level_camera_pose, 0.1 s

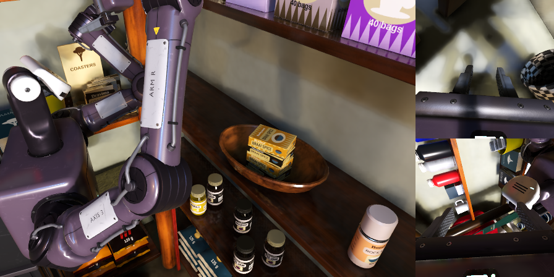R -241 111 604, -78 41 48, 26 90 -34, 110. L -393 303 1263, 7 0 100, 65 76 -5, 40. Camera 616, 0 58 81, 100 0 0
R440528401422541548526590466110 L402576566507500600565576495040

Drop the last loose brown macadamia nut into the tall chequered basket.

done
